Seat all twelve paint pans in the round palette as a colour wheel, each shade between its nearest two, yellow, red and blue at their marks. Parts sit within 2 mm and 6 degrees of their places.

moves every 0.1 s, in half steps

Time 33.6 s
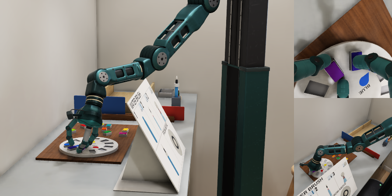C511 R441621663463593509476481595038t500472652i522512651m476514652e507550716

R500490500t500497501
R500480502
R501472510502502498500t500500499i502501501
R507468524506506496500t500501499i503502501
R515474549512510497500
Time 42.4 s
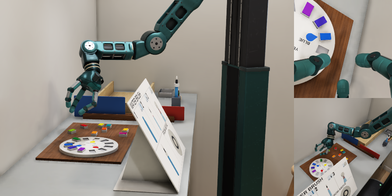C511 R433593692456577453410468531042t500471652i525514652m475515653e506537744

R500458500e498458500
R500464500e498458500
R500474500e498460500
R500488500
hold
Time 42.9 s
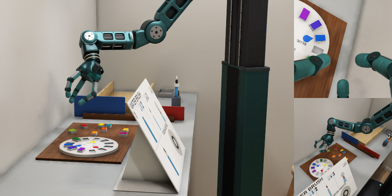C511 R433585692456576453410468531042t500471652i525514652m475515653e506527744

hold
hold
hold
R508500508500496500500t500504500i496498500m505497499
R519502517500494500500
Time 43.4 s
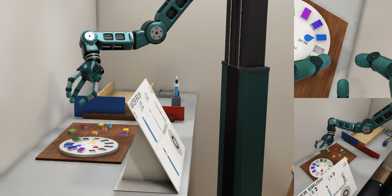C511 R434586693457576452410468529038t500472652i524514652m477514653e506528744

R534510530500488500500t500504500i496498500m505497500
R546520545500482500500t500504500i496498500
R557536555500478500500i496498499m503498499
R565550562500476500500t500501500i499499500m501499500
R567560562500476498500t500501500i498499499m503498499
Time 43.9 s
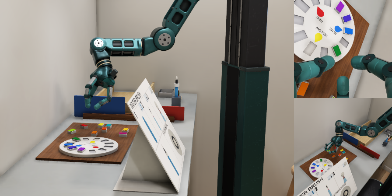C511 R447593705465576446407467514028t500477652i519511652m481511652e515535752

R565564560500476498500t500504499i494497498m506496498
R563568558500476500500t500501500i499499500m501499500
R563566558502476500500i501501501m498501501
R565554562502476500500
R567542564502476500500
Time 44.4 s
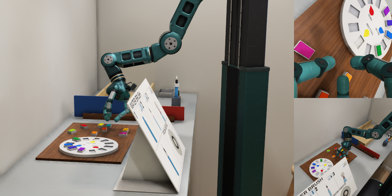C511 R467611724480576438406468490026t500478652i519511652m482511652e523540758

R565536560502476498500
R555530549500480498500
R538524534500486500500
R521516519502492500500
R508508508502496500500
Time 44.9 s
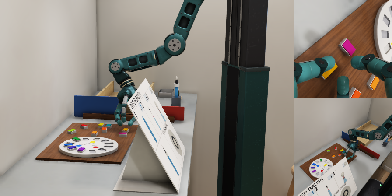C511 R478618734489576436408468477027t500478652i519511652m481511653e528542762

hold
hold
hold
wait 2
R500512498
R500524498
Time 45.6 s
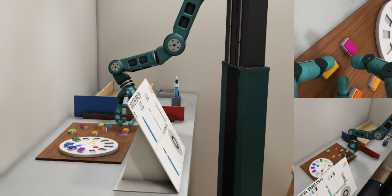C511 R478619734489577437408468477027t500478652i519511652m481511653e528542762

R500524498
R500518500t500502500i498499500m503499500
R500512500t500504500i496498500m504498500
R500508500
Rt500501500i498499499m502499499
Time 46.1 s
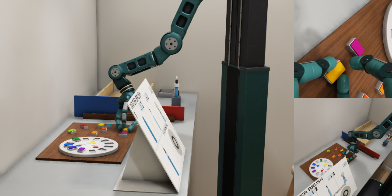C511 R478624734489576436408468477021t500481652i516509652m484509653e525540762

Rt500503498i495497497m505497497
R500502500t500506497i492495495m509495495
Rt500507497i491495496m510494495
Rt500507497
R500498500
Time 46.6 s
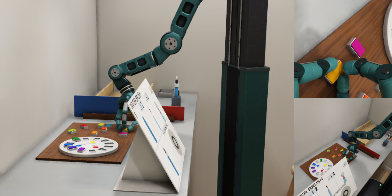C511 R478624734489577437408468477012t500482651i507504648m485508651e525540762

R500490500
R500480498
R497472490502504496500
R491468479502508492500
R480466459507516486500
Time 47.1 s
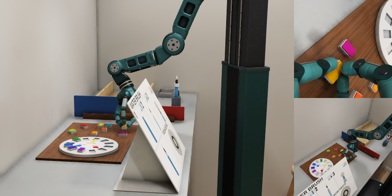C511 R478619732489578438407470478011t500482651i506503647m485508651e527541761

R471468438509526482500
R464478420511532485500
R459488408511538491500
R457496403506540502500
R459502406501540512500
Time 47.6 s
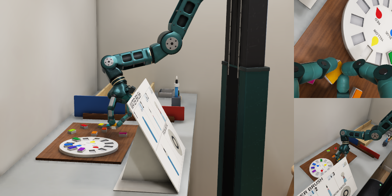C511 R467613710480584450402481507011t500482651i506503647m485508651e523539753

R465510416495538518500
R472518432491532520500
R480520455491520518500
R487518475493510512500
R495510490496506506500
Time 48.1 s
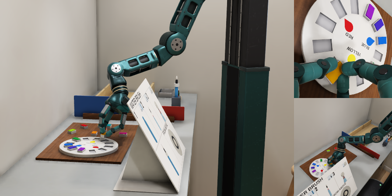C511 R461617694458578454410469530011t500482651i506503647m485508651e525540747

R498502498498502504500
hold
R500500502
hold
hold
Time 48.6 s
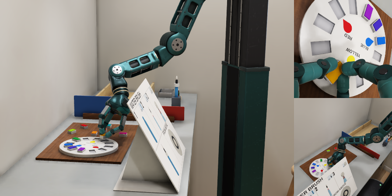C511 R460618693455576453411468532011t500482651i506503647m485508651e526540748

R498506500500502500500
R498510500
R500512500
R500510500
R500508500
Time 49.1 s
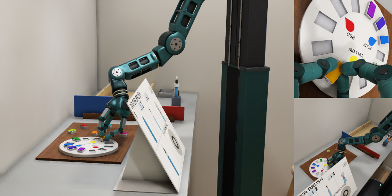C511 R460620693455576454411468533011t500482651i506503647m485508651e524539747

R500508500t500505498m506495497
Rt500502499m502498499
Rt500499500m499500500
Rt500499500i501501500m499501500
Rt500498500i502501500m498501500
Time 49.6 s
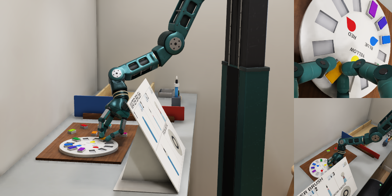C511 R460621693455576454411468533014t500480652i506504647m484509652e524539747

hold
Ri502501500
Ri507504503m499501500
Rt500499501i509505504
Ri509505504m498501500
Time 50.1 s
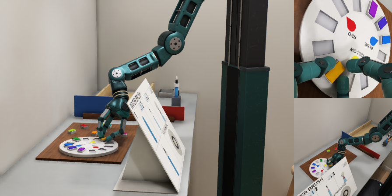C511 R460621693455576454411468533022t500479652i514508650m482510652e524539747

Ri506504503
hold
Rt500499500
R500500500
R500490500
R500480500
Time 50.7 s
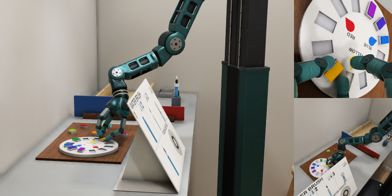C511 R460619693455576454411468533027t500478652i518510652m481511652e524539747

R502472504504498496500
R505472510507492490500t500497500i504502500m497502500
R511480519509484484500t500493500i507504500m494504500
R516490529513474479500
R524496541517462475500
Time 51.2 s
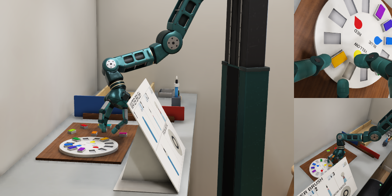C511 R464615698473585456404477516040t500471652i524514652m476514652e522538747

R529498554517454475500
R537498560513448483500
R541500564506444492500
R541508558504448504500
R535518550501456512500
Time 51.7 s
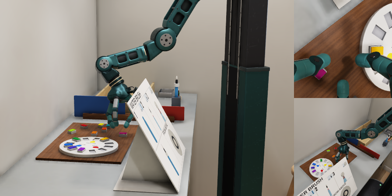C511 R474616714499590457406484469042t500471652i525514652m475515652e516536749

R524520533499470512500
R513516519499484510500
R506510508500492506500
hold
hold
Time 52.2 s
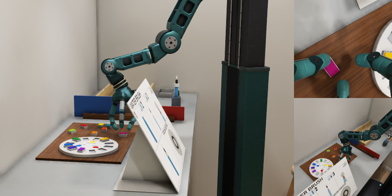C511 R476618718499590456412478458042t500471652i525514652m475515652e521538751

hold
R502510500
R502520500
R500522498
R500518500t500502500i498499500m501499500
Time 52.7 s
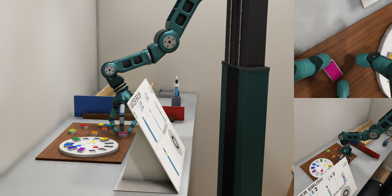C511 R476622718499590456412478458042t500471652i525514652m475515652e519537750

R500512500t500505500i496498500m503498500
R500508500
R500504500m503498500
Rt500502499i496498499m503498499
Rt500505498i493496497m507496497
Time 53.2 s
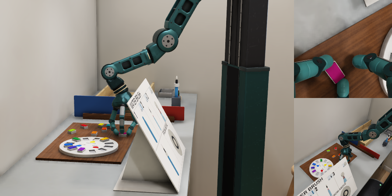C511 R476624718499590456412478458033t500475652i520512652m477513652e518537750

Rt500506497i492495496m509495496
Rt500507498i492496497m510494497
Rt500507498m509495497
Rm509495497
hold
Rt500506498i501501500m508496497
Rt500504498i503502501m506496497
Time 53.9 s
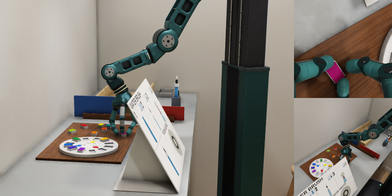C511 R476624718499590456412478458025t500476652i512507649m478513652e518537750

Rt500503499i504502502m505497499
R500490500i504502502m504498499
R500480498t500505499i501501501m506497498
R493472490500504502500t500505498
R483468479500508504500t500506498i499499499m507496497
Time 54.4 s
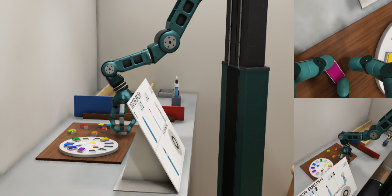C511 R476620717498590456412478459028t500476652i515509650m478513652e520538750

R466468462496516506500t500504499m506497498
R451470441494526508500i501500500m505497498
R436476420491536510500
R431484406489544509500t500503499m504498499
R434484398488550505500i502501501
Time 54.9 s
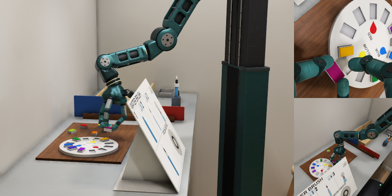C511 R462613699479586454406469486029t500476653i515509650m478513652e515534745

R440480395488552503500i502501501m503498499
R451462399490554499500t500502499i502501501
R461448404492558496500i502501501m503498499
R475452410494562492500
R487462417499564488500
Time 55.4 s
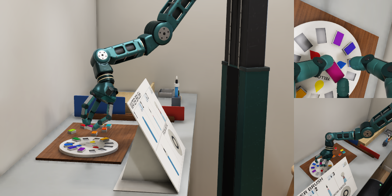C511 R449603673459584466412472538031t500475652i518510651m478513653e511527732

R500468434503560486500t500503499i499500500m504498498
R507468450505552486500t500504499
R510460472505536490500m505497498
R509452488504522494500
R506468498m504497499
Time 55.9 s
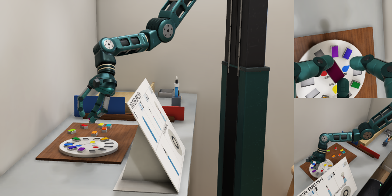C511 R451593661458590487432478570030t500476653i517510651m478513652e513525723

R502490500t500503499m504498499
R500500500500500500500t500502499i501500500m503498499
Rm503498499
R498502500t500501499i502501500m502499499
R500510500e500508500
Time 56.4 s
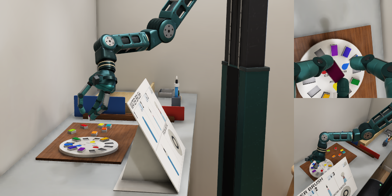C511 R451591661458590488433478571031t500475652i518510651m478513652e513525723

R500522500t500503499i499500500m504498499e500522500
R500536500t500506498i496498498m507496497e500536500
R500548500t500509497i492495497m510494496e498540500
R500552500e498540500
R500548500t500507498i496498499e498540500
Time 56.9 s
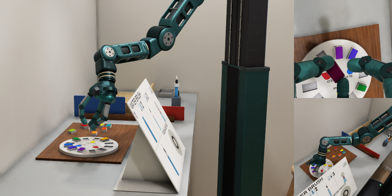C511 R451602661458590488433478571025t500477652i513507649m478512652e513533723

R500540500t500505498i501501500m507496497e500540500
R500538500t500504499i503502502m506496498e500540500
R500538500i504502502m505497498e500540500
R500538500t500503500i504502502m504497499e500542500
R500534500t500502499i503502501m503498499e502542502
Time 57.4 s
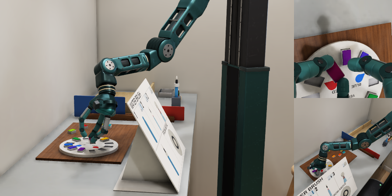C511 R451613661458590488433478571028t500476653i515509651m478513652e513544723

R500526500i503502501m502498499e502540502
R500510500t500501499i503502501
Rm502499499
hold
Rt500503499i499500500m503498499
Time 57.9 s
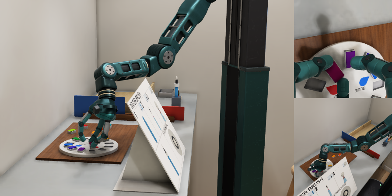C511 R451616661458590488433478571031t500475653i519511652m478513652e513550723

Rt500504499i498499499m504497498
R500502500m505497498
R500510502i498499499
R500518502i499500500m504497499
R500516500t500503499m503498499
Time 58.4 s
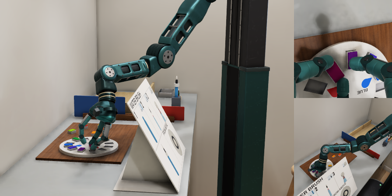C511 R451619662458590488433478571029t500476653i517510651m478513652e513549723

R500512500t500502499i501501500
R500510500i502501501m502498499
R500510500t500501500m502499500
R500506500t500501500i499500500m501500500
Rt500499500i499500499m499500500
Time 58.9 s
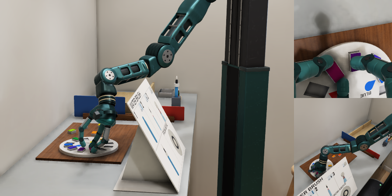C511 R451621662458590488433478570031t500475653i518510652m477513653e512549722

Ri500500499m499501500
Rt500498500i502501500m498501500
Rt500497500m498501500
Rt500496500i504502501m497502500
Rt500495500i503502500
Ri502501500
Rt500496500
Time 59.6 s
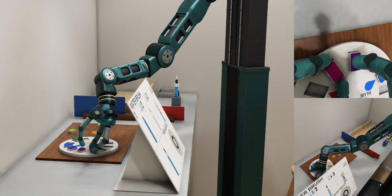C511 R451621662458590488433478571040t500470652i521512651m474515653e512549722

hold
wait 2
R500492500t500499501m499501499
R500480502
R497470512498502500500t500501501i502501501m501500500
R499470526498504500500t500502500i503502501
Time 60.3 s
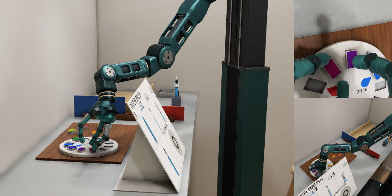C511 R451617663458590488433478571041t500468653i521512651m473515652e513550724

R501476552500508502500i504502501
R502482576500514504500
R500490600500518506500
R500496616500520506500
R501500624500522506500
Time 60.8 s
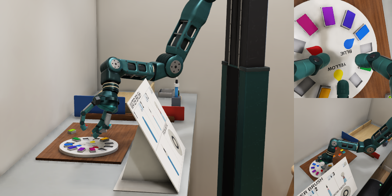C511 R450613682454588492442477578042t500470653i525514652m474515653e523562739

R501500624502522506500
R501502624502520506500
R501502622502520506500
R499500622502522506500
R499500622502522506500
